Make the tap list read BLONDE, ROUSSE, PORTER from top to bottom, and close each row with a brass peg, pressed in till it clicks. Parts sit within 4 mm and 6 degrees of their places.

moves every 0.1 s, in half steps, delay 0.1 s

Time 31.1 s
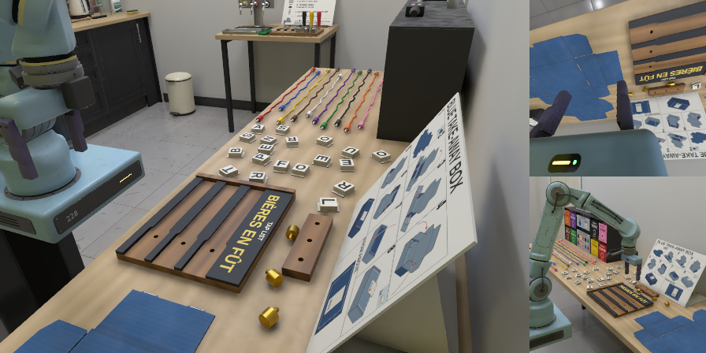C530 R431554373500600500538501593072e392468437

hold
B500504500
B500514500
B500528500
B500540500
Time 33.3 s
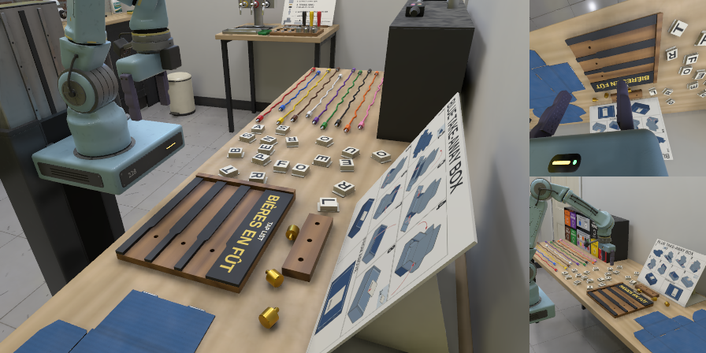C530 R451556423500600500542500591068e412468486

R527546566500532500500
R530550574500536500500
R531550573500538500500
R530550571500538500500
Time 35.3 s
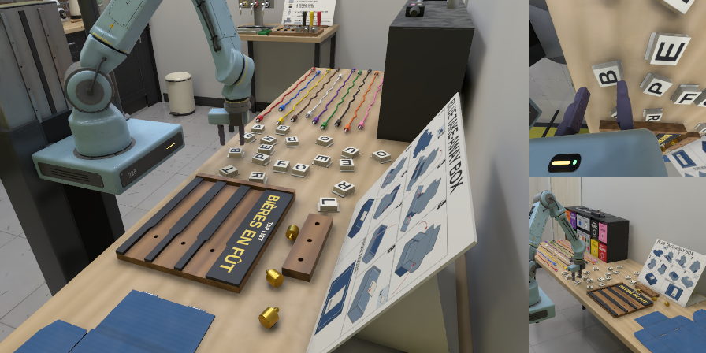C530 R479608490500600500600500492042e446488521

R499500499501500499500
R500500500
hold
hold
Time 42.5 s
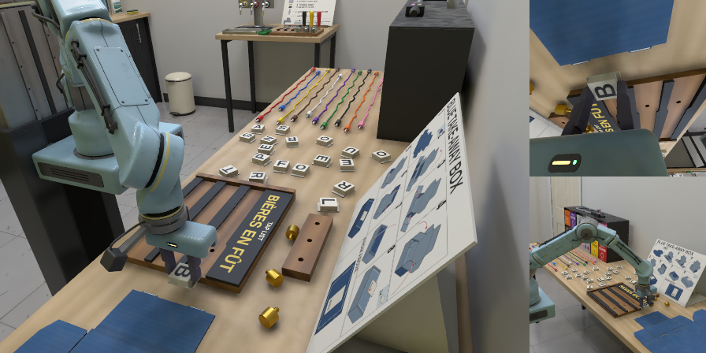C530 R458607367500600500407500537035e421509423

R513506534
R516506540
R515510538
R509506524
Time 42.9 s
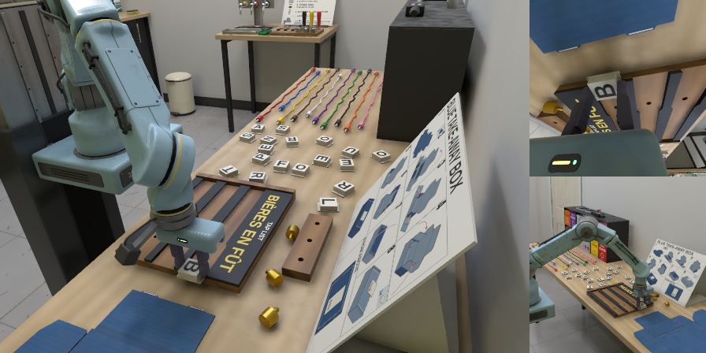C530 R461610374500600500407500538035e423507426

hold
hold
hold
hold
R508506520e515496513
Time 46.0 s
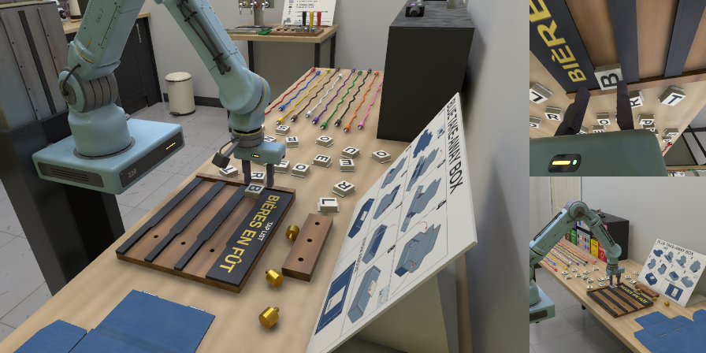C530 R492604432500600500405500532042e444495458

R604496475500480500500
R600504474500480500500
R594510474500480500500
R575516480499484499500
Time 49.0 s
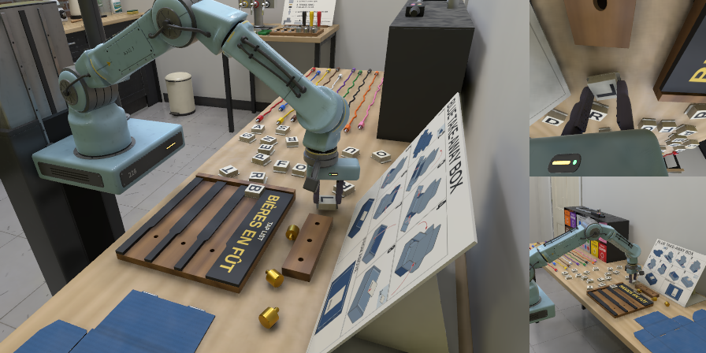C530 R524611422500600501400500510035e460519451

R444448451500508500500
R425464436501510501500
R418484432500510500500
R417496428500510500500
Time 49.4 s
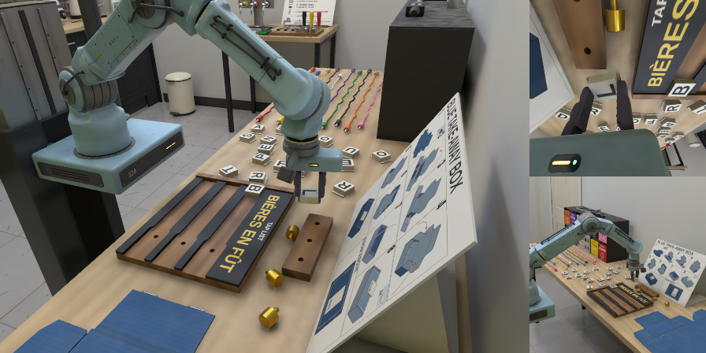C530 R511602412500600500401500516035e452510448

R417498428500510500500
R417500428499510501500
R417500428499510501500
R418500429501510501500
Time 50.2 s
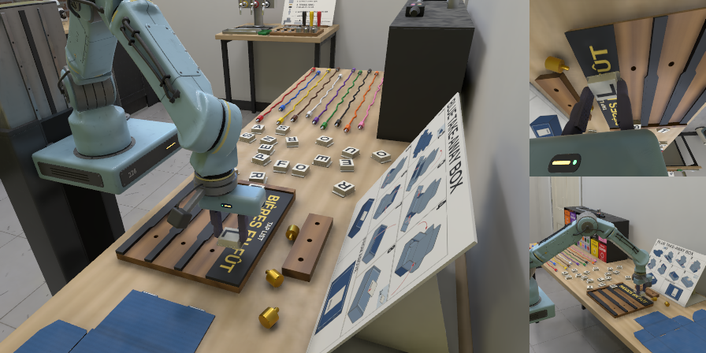C530 R472601378500600500405500531035e428505430

R424512435500510500500
R437520446500508500500
R458526465
R481522483500502500500
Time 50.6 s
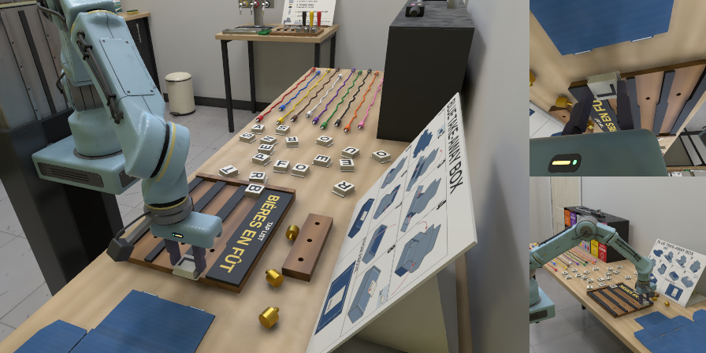C530 R459604367500600500407500537035e422507425

R493512493
hold
hold
hold
hold
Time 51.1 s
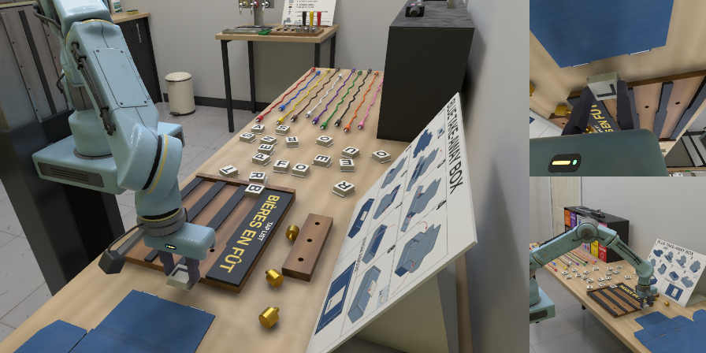C530 R458607366500600500407500537035e421509423

hold
R503508506500502500500
R505514511
R511512526
R516506537
R524506557
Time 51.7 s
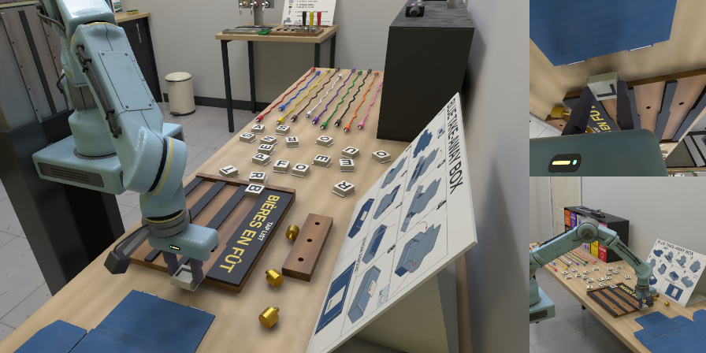C530 R459609370500600500408500538035e423508425

R530508574
R535504588
R540504600
R542504604
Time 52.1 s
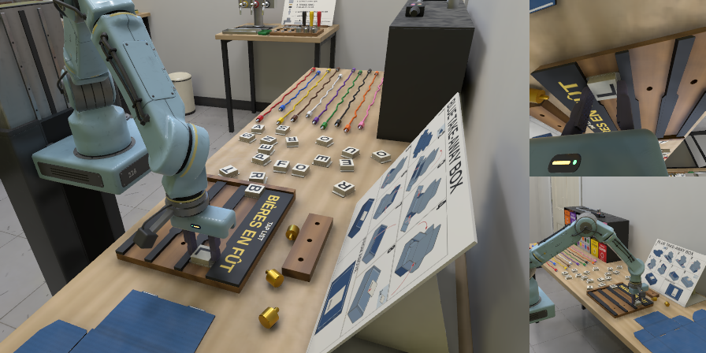C530 R465610384501600500408500538035e427503431

R542502604
R542502604
R542502604e538480560
R539502598
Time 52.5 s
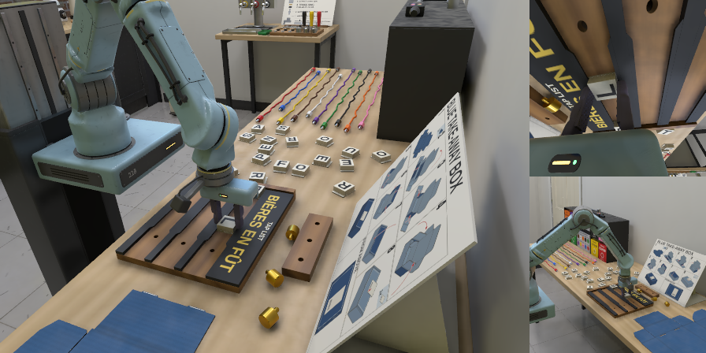C530 R476610409500600500408500538035e436496445

R535502588
R523502558
R514502531
R505502511
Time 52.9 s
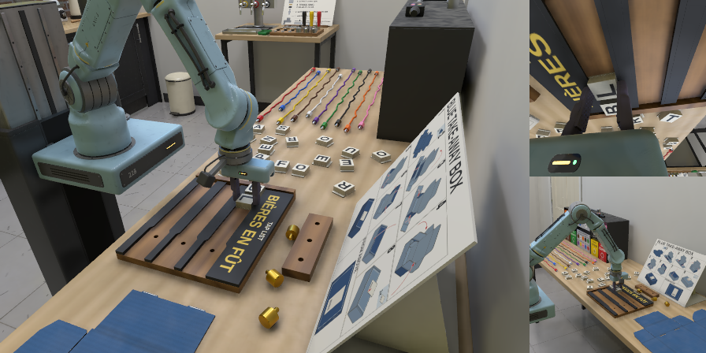C530 R482610425500600500407500538035e440494453

R500502503500502500510
R500500500500500500507
hold
hold
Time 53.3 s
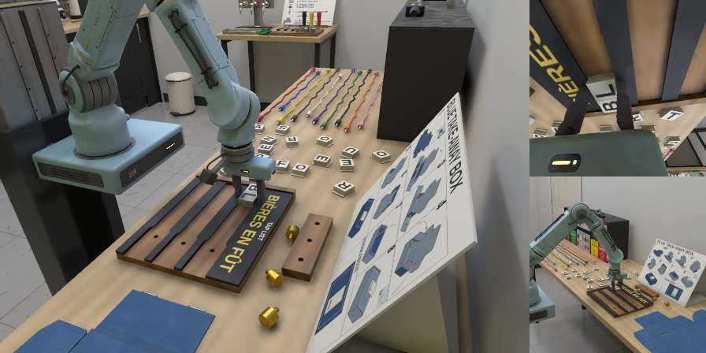C530 R483610426500600500408500538042e440494454

hold
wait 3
R500502497
hold
hold
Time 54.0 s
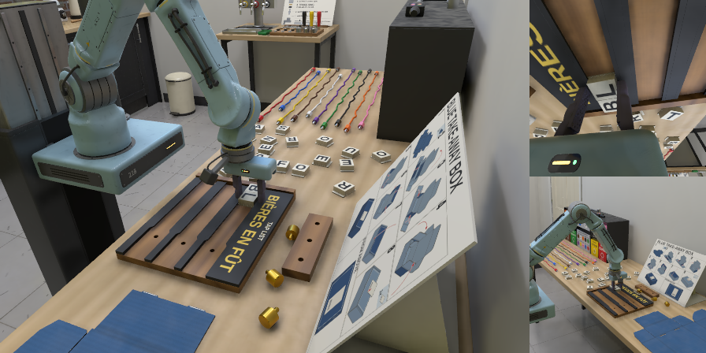C530 R483610426500600500408500538042e440494453

hold
R497484503500504500500
R498472507500510500500
R508472517500520500500
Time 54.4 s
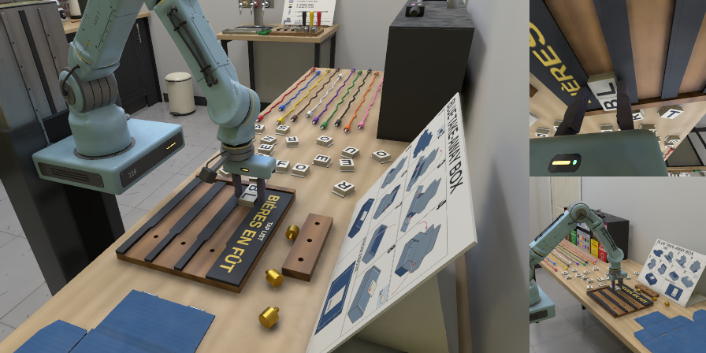C530 R482607426500600500409500541042e439492455

R522482526500532500500
R529488530500536500500
R530492535500536500500
R530496535500536500500
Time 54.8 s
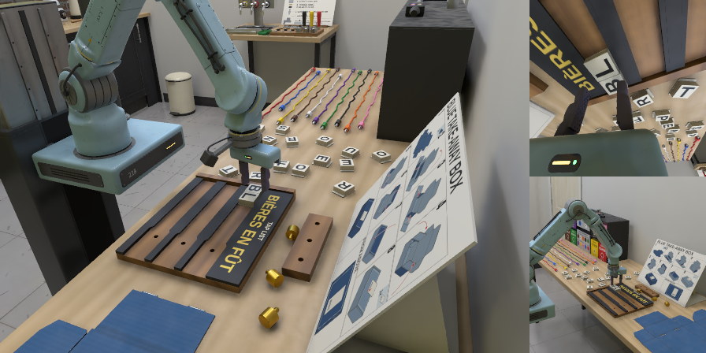C530 R488604433501600500422500563042e442491462

R532498533500536500500
R530498532500536500500
R529498533501536501500
R529500533500536500500
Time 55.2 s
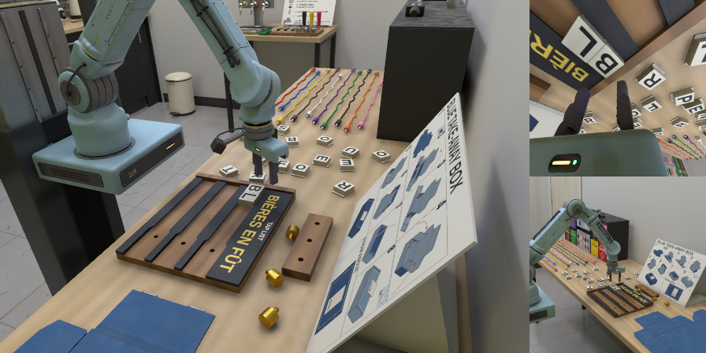C530 R495603440500600501443500582042e447492469

R530500532500536500500
R530500535500536500500
R530500535499536501500
R530500535500536500500
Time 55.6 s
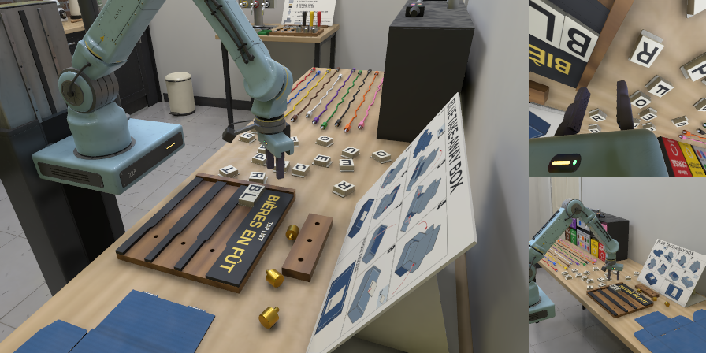C530 R502603447500600500467500595042e452494476

R530500532500536500500
R530500532500538500500e523512541
R530502535500536500500
R530502535500536500500
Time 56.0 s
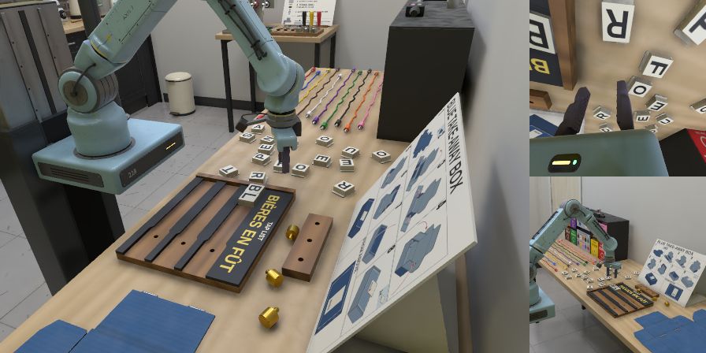C530 R508603455500600500495500600042e456496485

R529504533500536500500
R532504533500536500500
R530504535500536500500
R529508533500534500500
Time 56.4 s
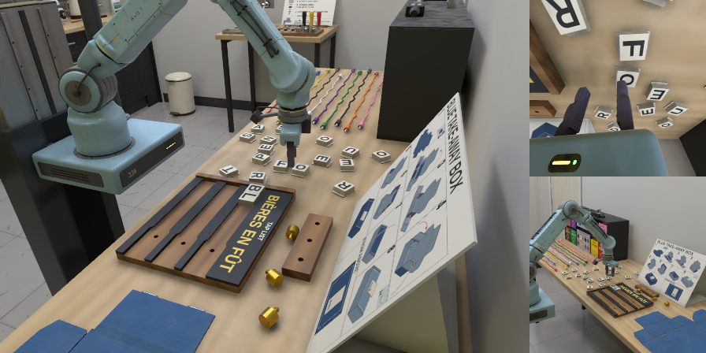C530 R515604462500600500523500597042e460499492

R525512529500534500500
R521516522500528500500
R514516514500520500500
R507510507500512500500
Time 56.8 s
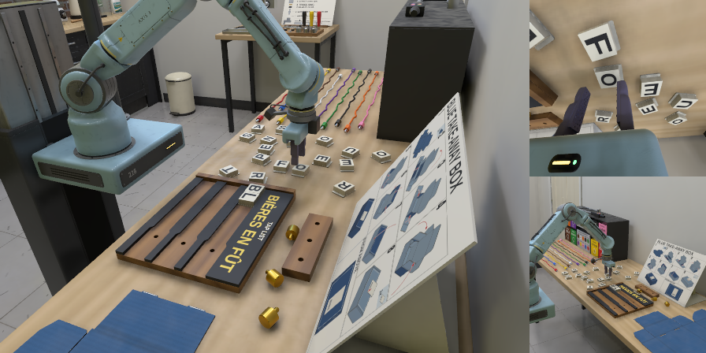C530 R520607467500600500543500590042e464504497

R501506501500506500500
hold
hold
hold
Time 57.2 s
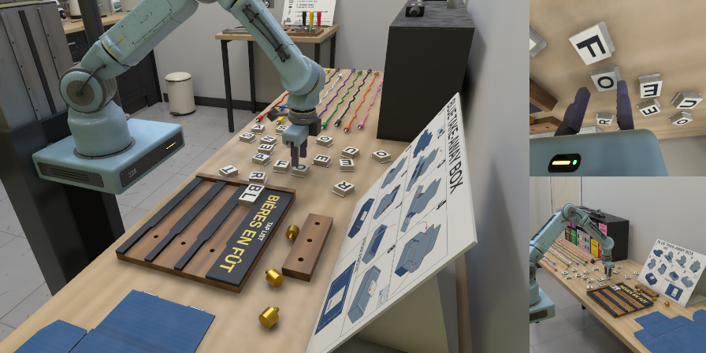C530 R520608467500600500545500589042e464504498

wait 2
R504514499
R506526497
R504528499
R503520500
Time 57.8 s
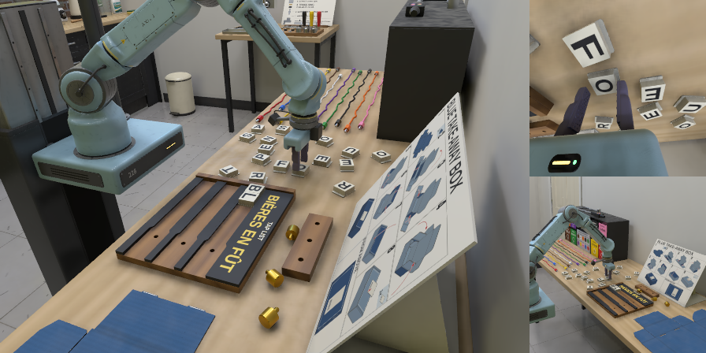C530 R521612467500600500545500589042e466506497

R501510501
R500504500
hold
R500500500500500500460
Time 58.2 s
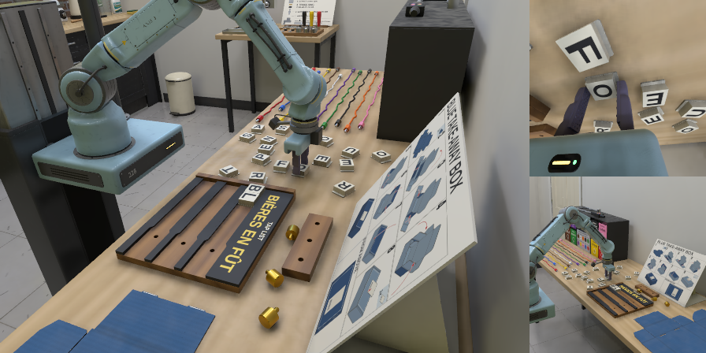C530 R521614467500600500545500589042e467508497

R500500500500500500460
R500500500500500500460
hold
hold
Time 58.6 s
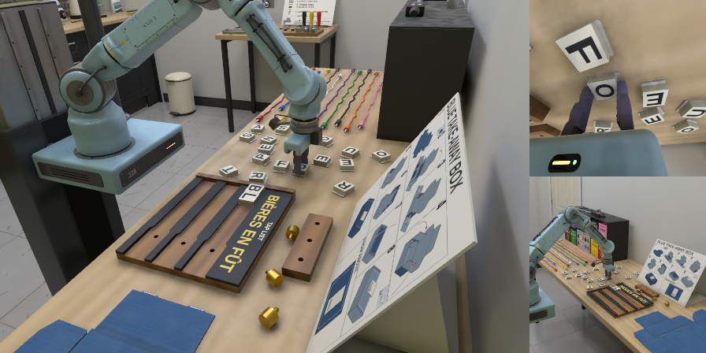C530 R521614467500600500545500589035e467508497

hold
hold
hold
R500480500500502500500
R497458494500506500500
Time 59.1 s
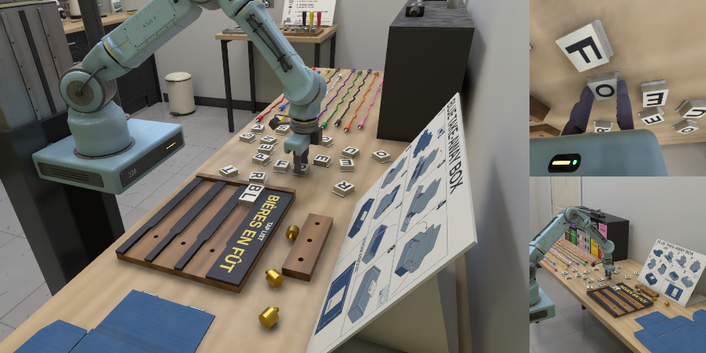C530 R521613467500600500546500589035e467508497

R484446469500518500500
R469448439501530501500
R458464419501534501500
R452482410500536500500e487488466
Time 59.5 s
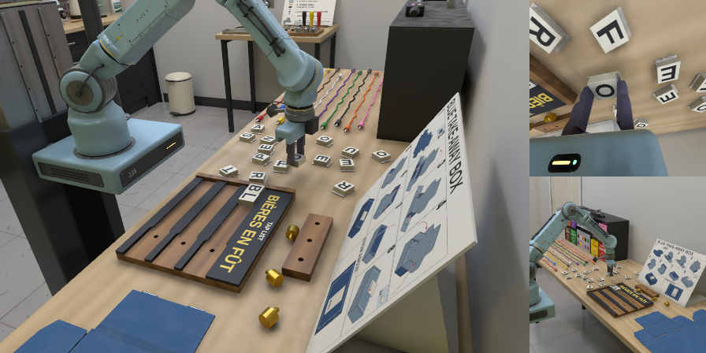C530 R515602455500600500562500578035e461501493

R454494409500536500500
R451498406500538500500
R451500406500536500500
R451500406500536500500
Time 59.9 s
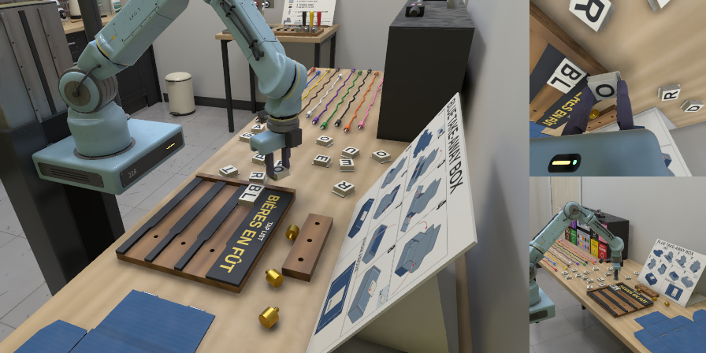C530 R504601435500600500581500558035e459500483

R454500406500536500500
R454500406499536501500
R452500407499536501500
R452500407500536500500
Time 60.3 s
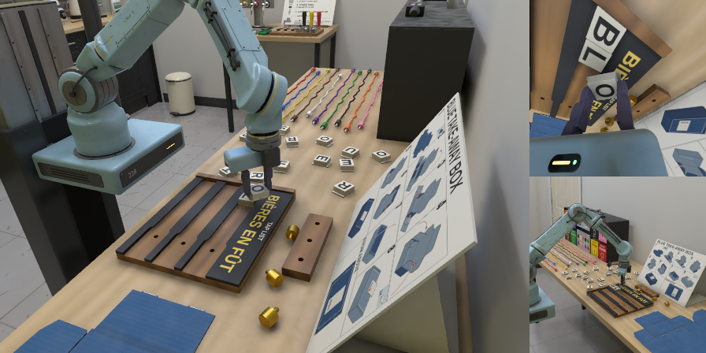C530 R495601417500600500593500537035e459502475

R451500406500536500500e497520448
R452500407500536500500e497524448
R452500407499536499500e493526443
R451500406499536499500e490528440
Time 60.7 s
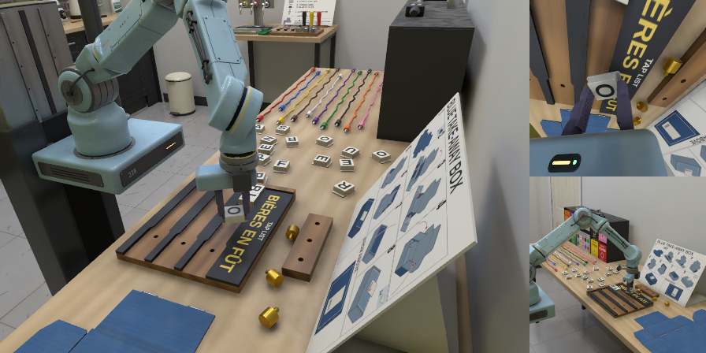C530 R484601397500600500599500510035e458506463

R451500406500536500500
R454502406500536500500
R452508407500536500500
R456512414500534500500
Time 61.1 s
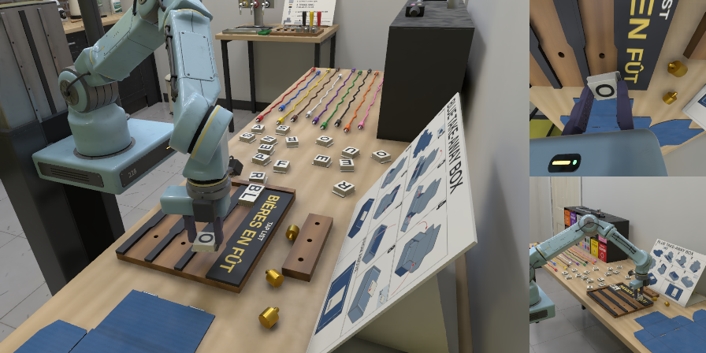C530 R471602373500600500598500479035e454515446

R466520433500528500500
R477526453499520499500
R489520477499512499500
R496510493
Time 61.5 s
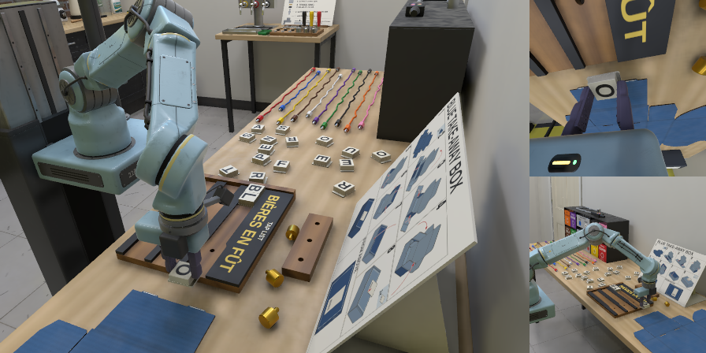C530 R466606363500600500593500464035e452522438

hold
hold
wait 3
R500508506499502501500
R503516514
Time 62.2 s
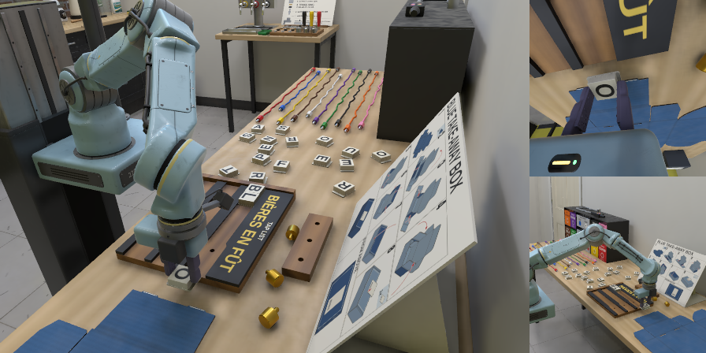C530 R466607363500600500593500463035e452523437

R509514527
R513506537
R516506543
R513508537
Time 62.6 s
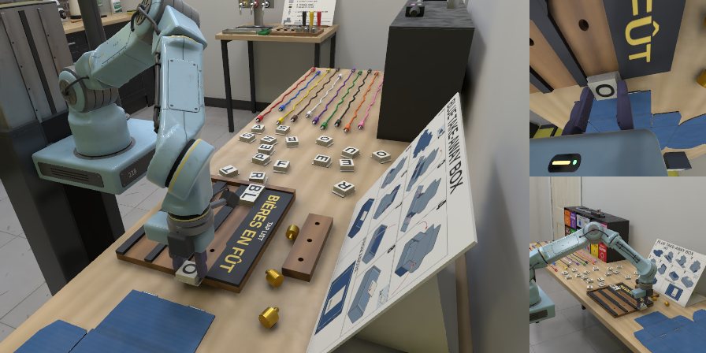C530 R468609369500600499593500462035e454522441

R508506523
R503506509
R499506501500500500500
hold
hold
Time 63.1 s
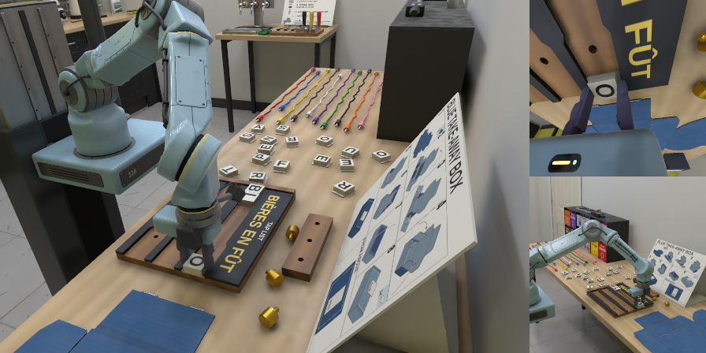C530 R470610373500600499593500462035e456520445

R507506519
R516504540e518492533
R526504564
R531504578
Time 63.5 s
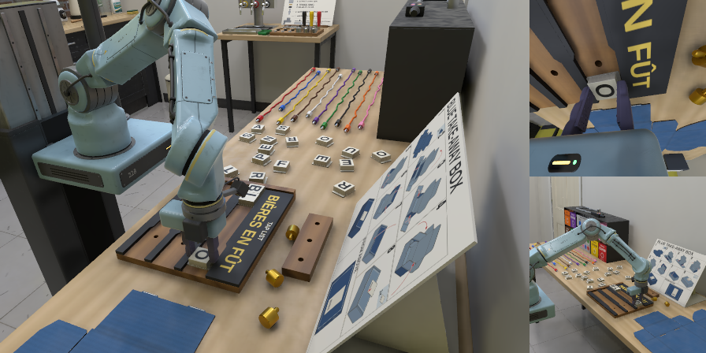C530 R473610381500600499593500462035e459517451

R534504587
R534504587
R534504587
R532504588
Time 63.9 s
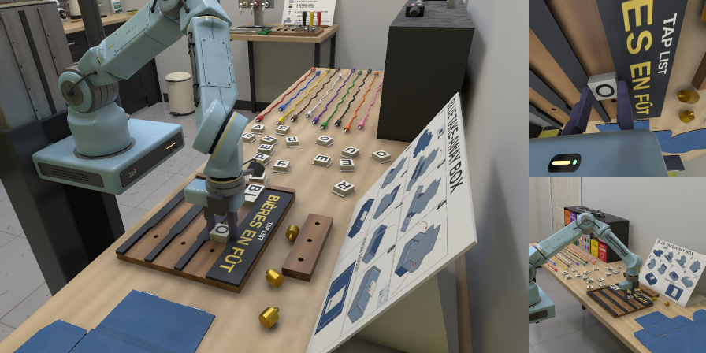C530 R479610396500600499593500462035e462513462

R531504584
R527504574
R516504551
R506504530
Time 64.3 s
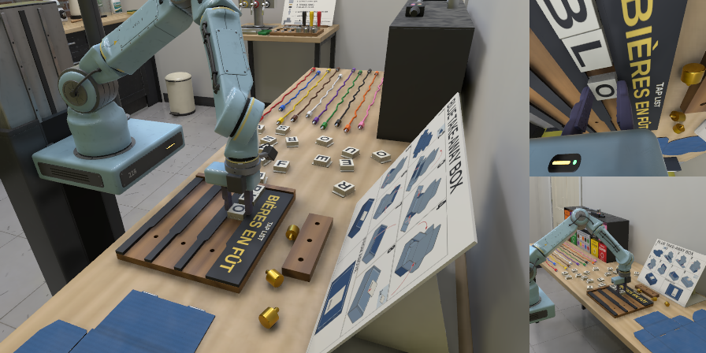C530 R487610413500600498593499462035e465509476

R503502514
R498502507501500501510
R497502503501500501507
hold
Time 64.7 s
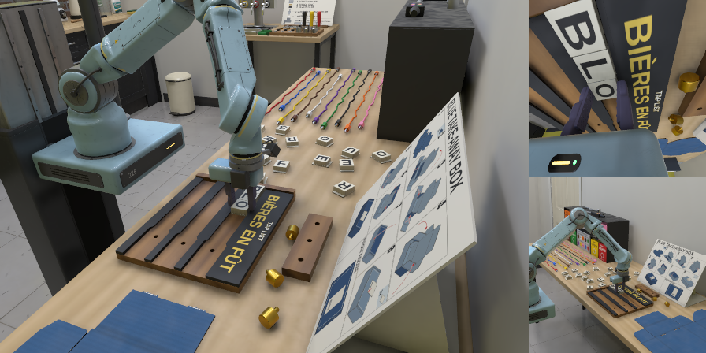C530 R487610415500600499593500462044e465509477

hold
hold
hold
R500484508
R502470520500502500500e495484527
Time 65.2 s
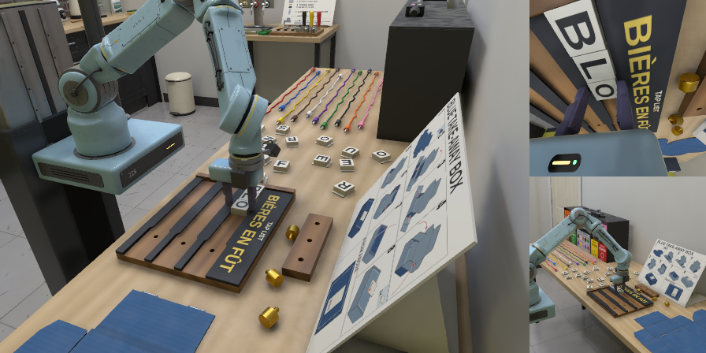C530 R487608415500600499593500462042e464508478

R509470555500506500500
R514480589501508501500
R516488606501510501500
R515496608500510500500
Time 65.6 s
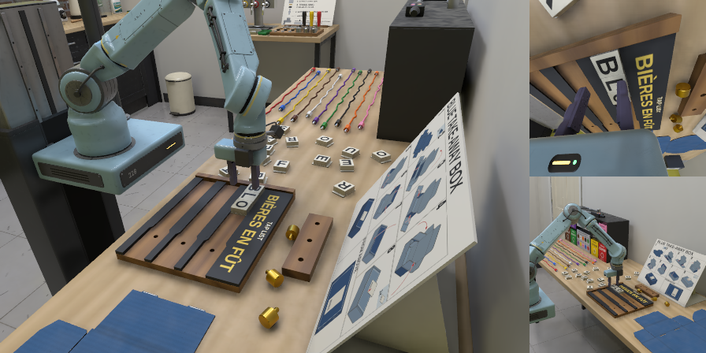C530 R490604429500600499591500458042e463504488

R516500609500510500500
R516500609500510500500
R515500608500510500500e487496585
R516500609503510500500e486498586
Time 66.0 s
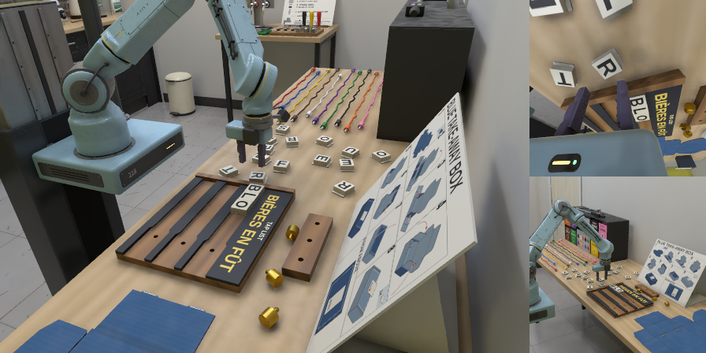C530 R494603456500600499587500450042e460500511

R516500609503510500500
R516502609500510500500
R515500608500508500500
R515502611500508500500
